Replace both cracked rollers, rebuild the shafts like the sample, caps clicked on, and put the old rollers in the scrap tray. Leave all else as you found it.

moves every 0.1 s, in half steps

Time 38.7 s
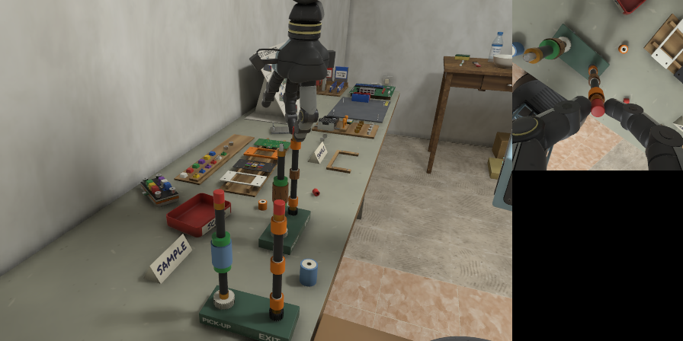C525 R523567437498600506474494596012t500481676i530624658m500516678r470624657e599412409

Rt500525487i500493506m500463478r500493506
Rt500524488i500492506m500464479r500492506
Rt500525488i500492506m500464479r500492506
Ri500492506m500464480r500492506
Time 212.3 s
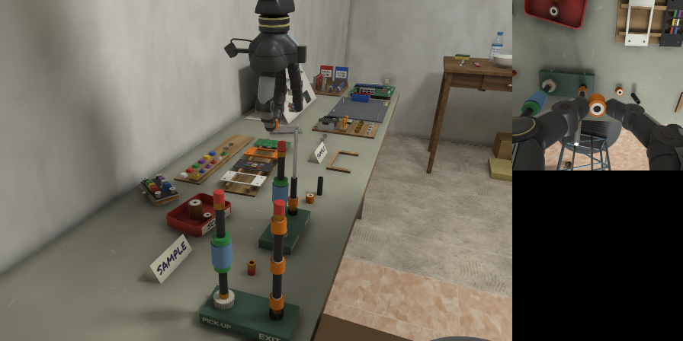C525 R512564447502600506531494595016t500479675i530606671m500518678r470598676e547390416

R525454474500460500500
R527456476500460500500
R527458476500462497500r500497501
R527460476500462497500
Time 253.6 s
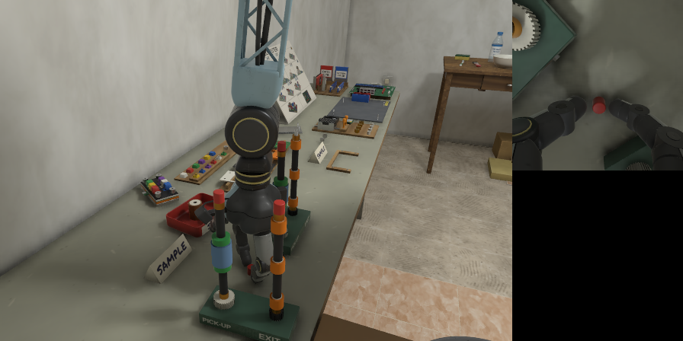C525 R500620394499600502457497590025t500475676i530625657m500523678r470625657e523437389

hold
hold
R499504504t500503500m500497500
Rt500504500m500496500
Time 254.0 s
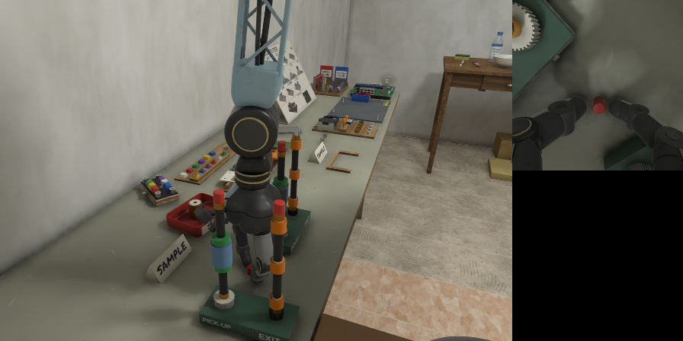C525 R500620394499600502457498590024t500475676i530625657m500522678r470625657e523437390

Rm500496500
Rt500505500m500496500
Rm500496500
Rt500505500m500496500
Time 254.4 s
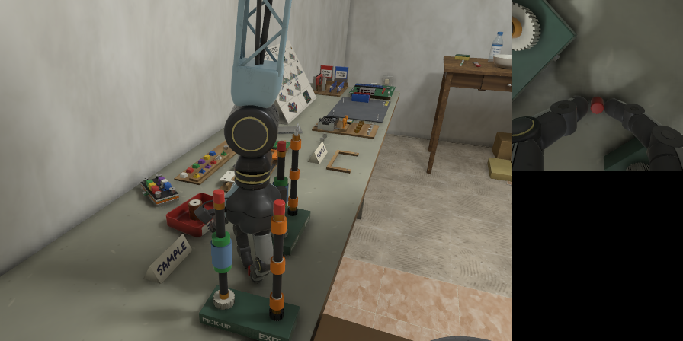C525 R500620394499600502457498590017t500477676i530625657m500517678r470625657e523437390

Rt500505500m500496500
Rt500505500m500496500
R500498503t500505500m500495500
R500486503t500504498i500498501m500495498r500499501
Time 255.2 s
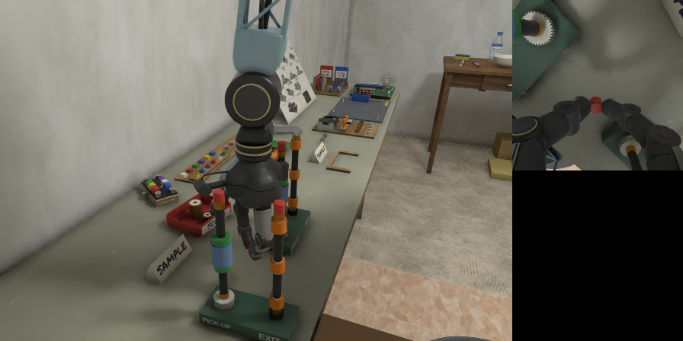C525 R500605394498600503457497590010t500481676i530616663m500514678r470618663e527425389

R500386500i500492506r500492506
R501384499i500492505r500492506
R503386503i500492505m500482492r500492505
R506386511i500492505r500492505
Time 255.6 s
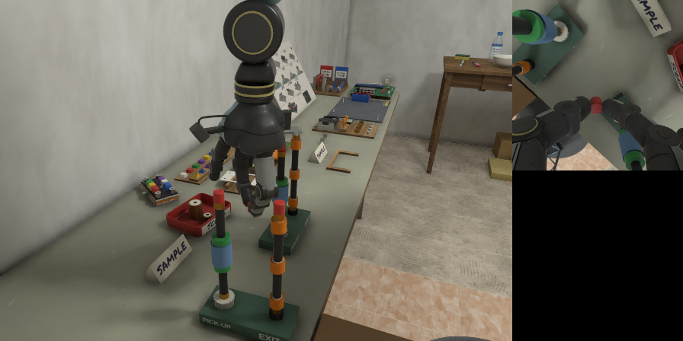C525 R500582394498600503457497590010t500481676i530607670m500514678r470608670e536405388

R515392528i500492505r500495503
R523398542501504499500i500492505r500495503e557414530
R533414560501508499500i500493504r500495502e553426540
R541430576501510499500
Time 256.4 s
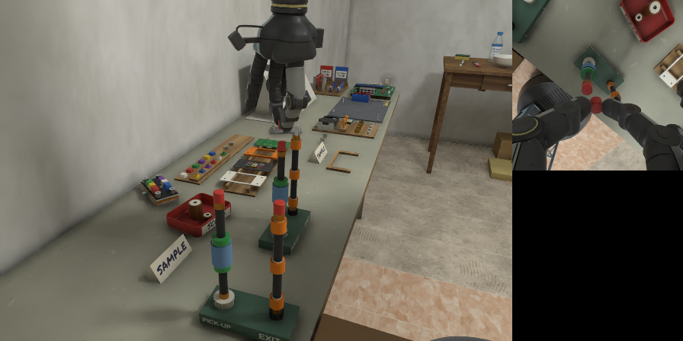C525 R516555423498600505468495595010t500481676i530597676m500514678r470596675e555378405

R549484590503510500500
R541490576503510500500
R528506549
R513518524
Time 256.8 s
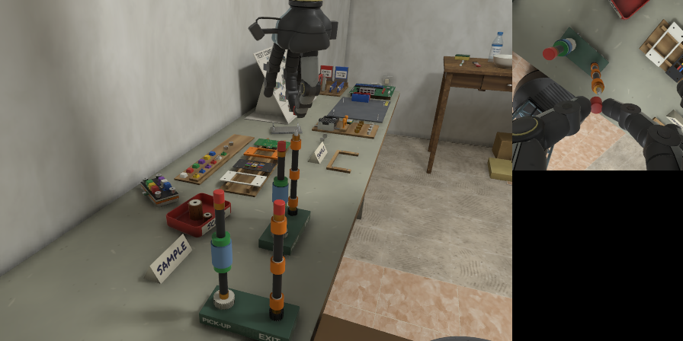C525 R523555436498600506473494596010t500481676i530597676m500514678r470596676e559375414

R504518507
hold
R500500500
hold
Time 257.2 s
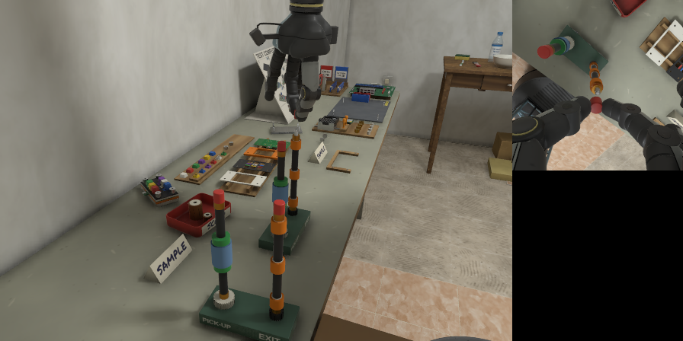C525 R523556436498600506473494596010t500481676i530597676m500514678r470596676e558377415

hold
R500512503
R500524503
R500530503
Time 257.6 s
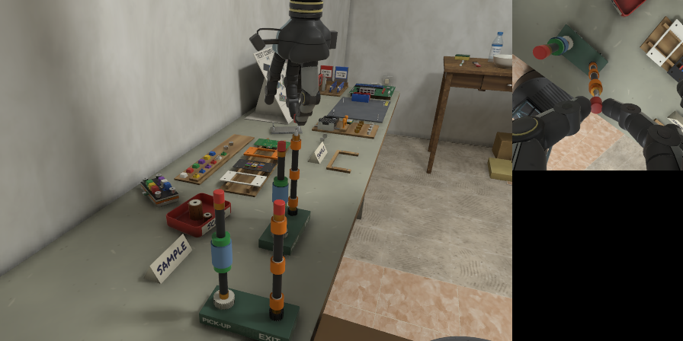C525 R523559437498600506473494596010t500481676i530597676m500514678r470596676e556379416

R499526501
R500518503
R501514501
R501512501
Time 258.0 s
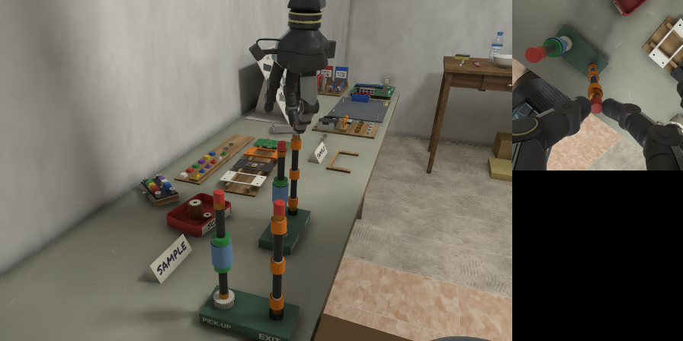C525 R523563437498600506473494596010t500481676i530597676m500514678r470596676e553382417

R500512500
R500512500
R500512500
hold
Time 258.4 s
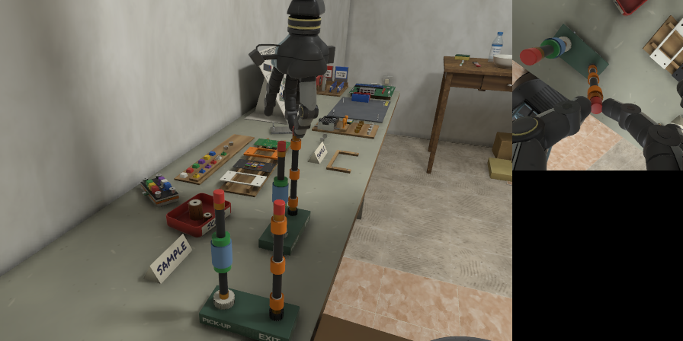C525 R523565437498600506473494596010t500481676i530597676m500514678r470596676e551384418

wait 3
Rt500505498m500491496
Rt500501500m500499500
Rt500499500m500501500
Rt500499500
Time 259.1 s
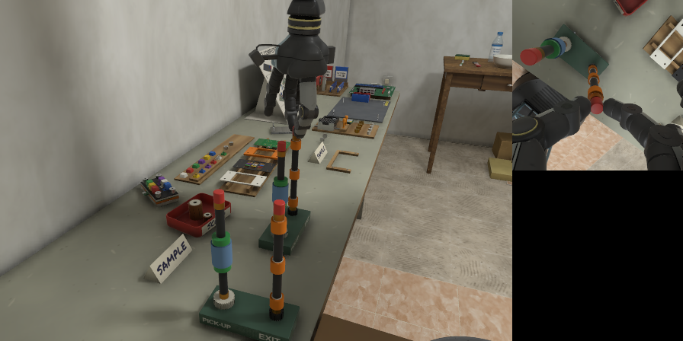C525 R523565437498600506473494596012t500480676i530597676m500516678r470596676e551384418

Rt500499500
Rt500498500m500500499
Rt500496500m500503500
Rt500495500m500504500
Rt500498500m500503500
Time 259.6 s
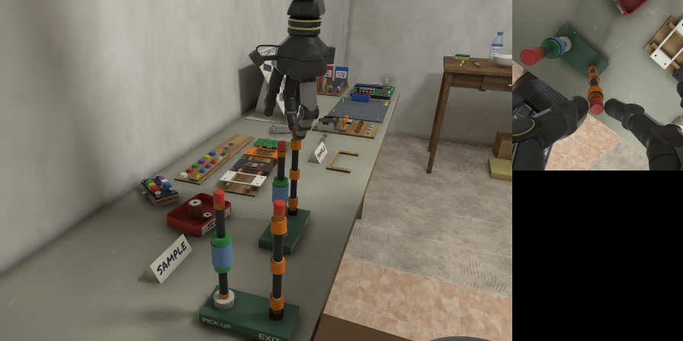C525 R523566437498600506473494596019t500477676i530597676m500519678r470596676e551384418

Ri500512493m500502500r500513493
R501496499t500501500i500517490r500517491
R501486499i500516490m500501500r500517490
R501478499i500515489r500515489
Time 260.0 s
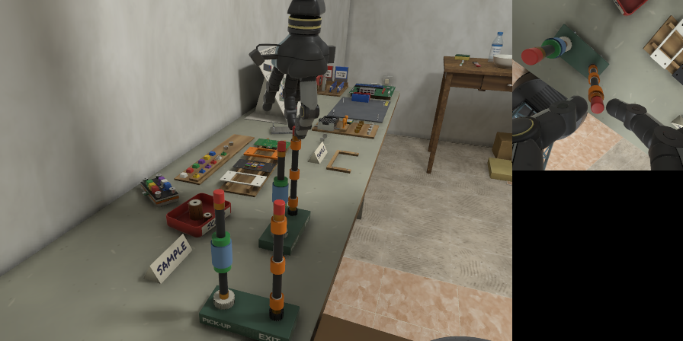C525 R523565437498600506473494596021t500476676i530612667m500520678r470611668e552383418

R501476499i500512491r500513490
R500484500i500509492r500510492
R500492500
Ri500503498
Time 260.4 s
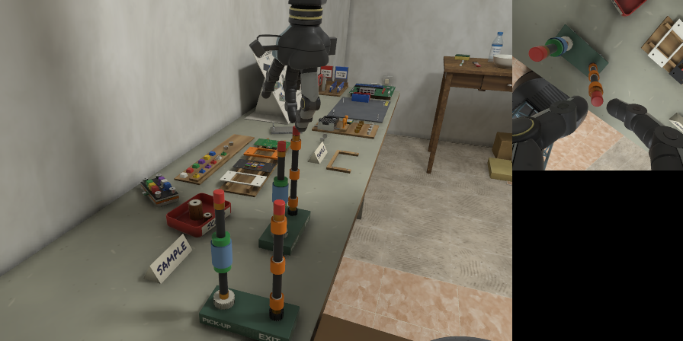C525 R523561437498600506473493596021t500476676i530623658m500521678r470623658e554381417

Rr500501499
Rr500501499
Rt500502500m500498500
Rt500506500m500495500
hold
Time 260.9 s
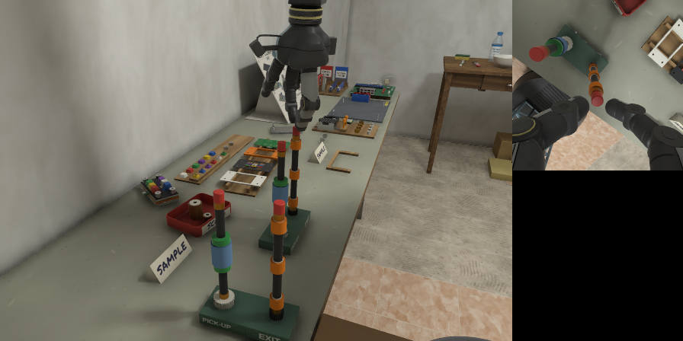C525 R523561437498600506473494596016t500479676i530625657m500518678r470625657e554381417

Rt500506500m500495500
Rt500506500m500495500
Rt500506500m500495500
Rt500506500m500495500
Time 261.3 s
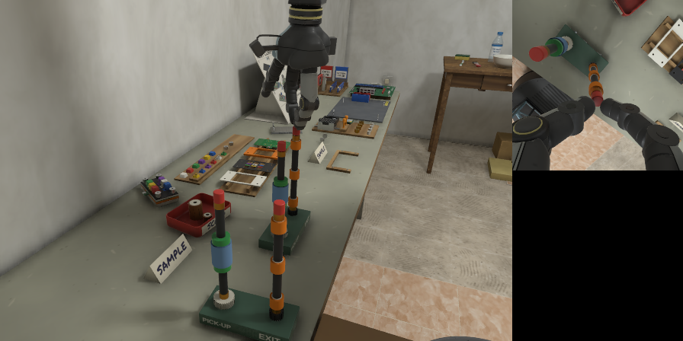C525 R523561437498600506473494596004t500486676i530625657m500513678r470625657e554381417

Rt500506500m500495500
Rm500495500
R500506500t500507497i500498502m500489496r500498502
R500512500t500517492i500494505m500475487r500495505
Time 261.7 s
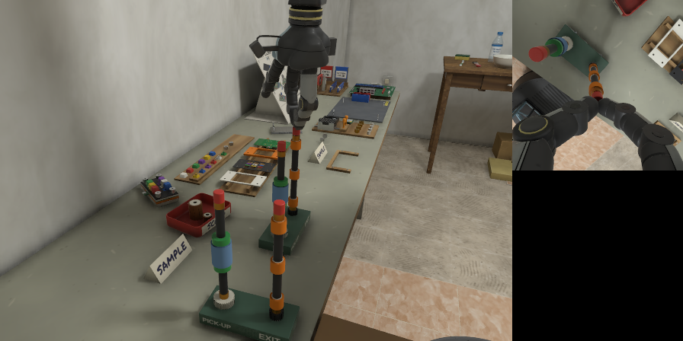C525 R523562437498600506473493596000t500490676i530624658m500509678r470624657e554381417

R500518500t500513494i500493506m500481491r500493506
R501518499t500509496i500493506m500485493r500492506
R503524500i500492506m500484493r500492506
R503528500t500509496m500482492r500492506
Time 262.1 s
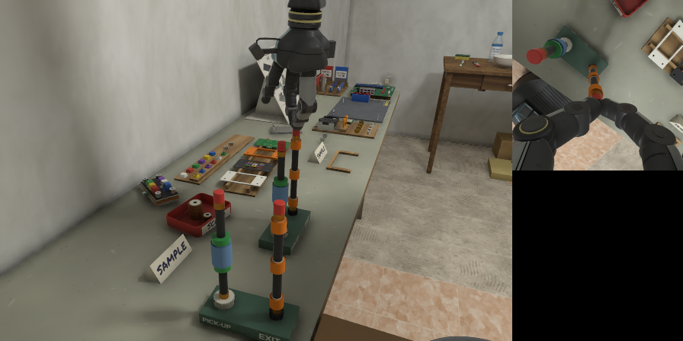C525 R523563437498600506473493596000t500492674i530615665m500510678r470615665e553382417

R503526500t500509496i500498502m500481492r500492505
Rt500510496i500498501m500480491r500495503
R503516500t500511496m500478491
R503506500i500499501m500477490
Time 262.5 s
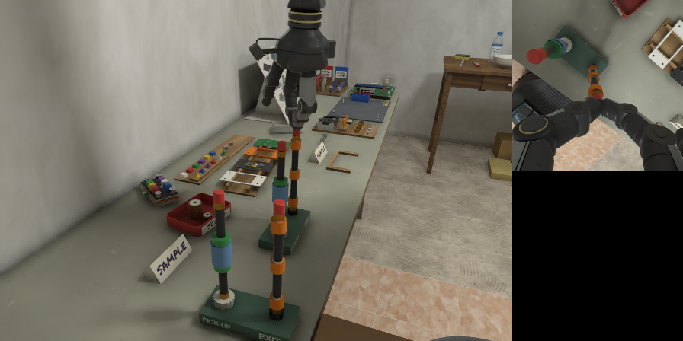C525 R523563437498600506473493596000t500493674i530611667m500510678r470608669e553382417

R503498500t500512495i500497502m500476489
R503492500t500513494m500475488r500499501
R503492500t500514493i500500499m500474487
Ri500499500m500475488r500498501
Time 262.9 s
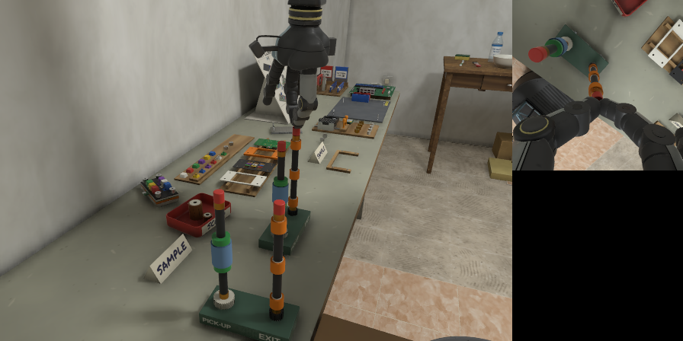C525 R523561437498600506473493596000t500492675i530610668m500509678r470608670e554381417

Rt500515493i500497501m500474487r500498501
R500500500i500496503m500473486r500498501
Rt500516492i500496502m500472485
Rt500513493i500500501m500476487r500501500
Rt500502497i500508495m500490494r500508495
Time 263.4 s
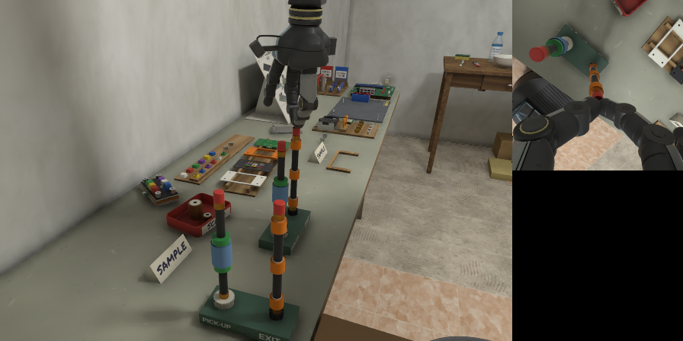C525 R523561437498600506473494596000t500492675i530606671m500509678r470606670e554381417

Rt500488500i500515489m500508499r500515489
Rt500483501i500514490m500515501r500515489
Ri500512491r500512491
Rt500491501m500509501
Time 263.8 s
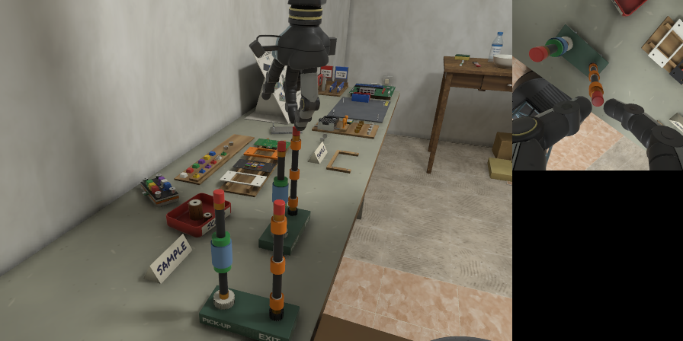C525 R523561437498600506473494596018t500479676i530622659m500520678r470623659e554381417

hold
Ri500501499r500501499
R500504500i500502498m500499500
R500510500
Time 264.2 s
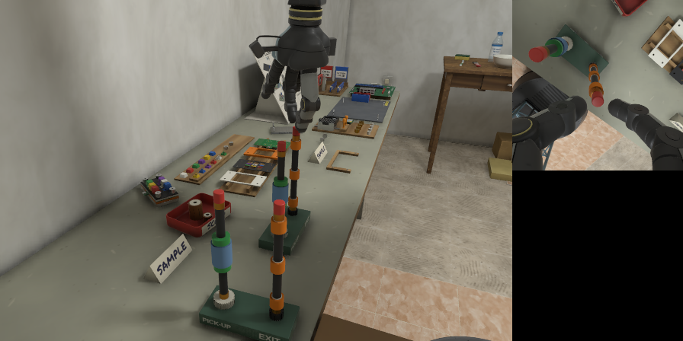C525 R523562437498600506473494596024t500475676i530623659m500522678r470623658e554381417

R500516500t500501500r500502498
R501520499
R503520500
R501518501
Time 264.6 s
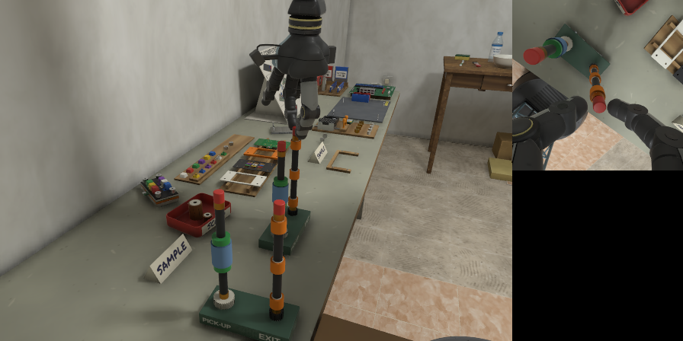C525 R523566436498600506473494596022t500476676i530623659m500522678r470623659e551384417

R501512501
R500506500
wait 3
Rt500503500i500502498m500497500r500502498
Rt500505500m500495500
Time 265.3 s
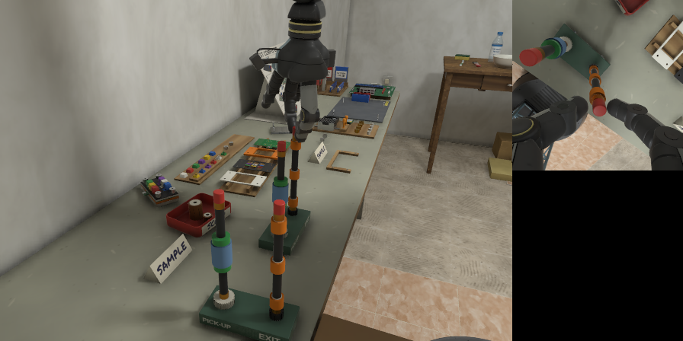C525 R523567436498600506473494596020t500477676i530622659m500520678r470622659e550385418

hold
Rt500505500m500495500
Rt500505500m500501500
Rt500505500m500501500
Rt500500499m500498499
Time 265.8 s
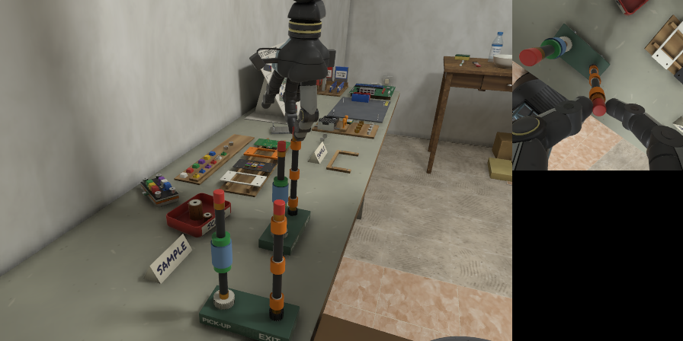C525 R523567436498600506473494596013t500483676i530622659m500519679r470622660e550385418

Rt500502499i500501499m500492498r500501499
Ri500498502m500490497r500498502
Rt500503499i500496504m500492498r500496504
Ri500495504r500495504
Ri500496503r500496503
R500498500i500496503r500496503
R500492500i500495503r500496503
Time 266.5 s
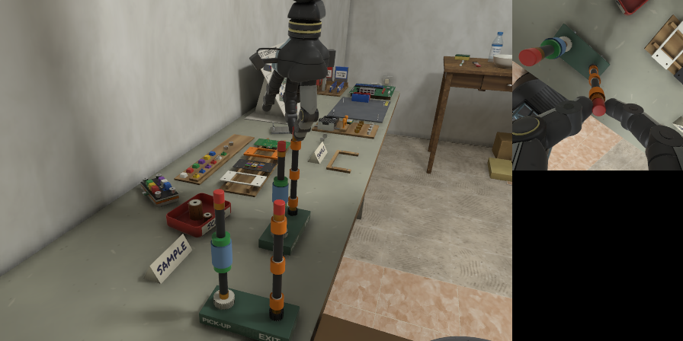C525 R523567437498600506473494596011t500483676i530615665m500517678r470615665e550385418

R500490500i500495503r500496503
Ri500496503r500497502
Ri500494503m500493497
hold
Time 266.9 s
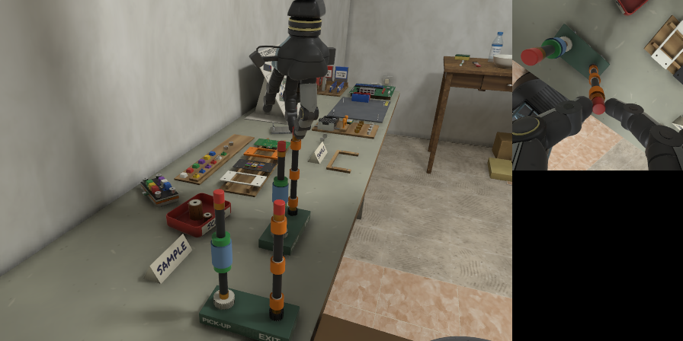C525 R523566437498600506473494596012t500483676i530608670m500518679r470611668e551385418

Ri500497502r500498501
Rt500502499i500499501m500495498
R501496499t500501500i500501500m500498500r500499500
R501494499t500499500m500501500r500502499
R501488499i500501499r500502499
R501484501t500499500
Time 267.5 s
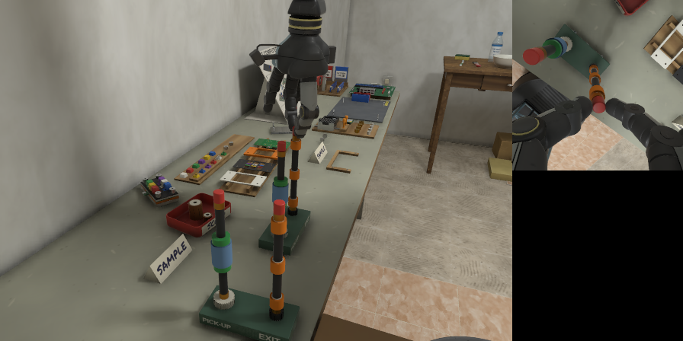C525 R523565436498600506473494596015t500482676i530607670m500519679r470611668e552384417

R501476501t500498500m500501500
R500472500t500496500i500503498m500503500r500501499
R499478499t500494500i500510494m500505500r500507495
Ri500512491m500503499r500510492
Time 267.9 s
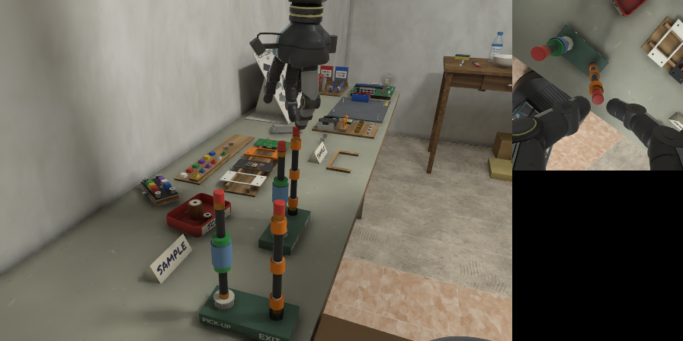C525 R523560436498600506473493596020t500479676i530611668m500522679r470613666e555380416

Ri500512491r500510492
Rt500498500r500507494
Ri500507494
R501490501t500497500m500503500
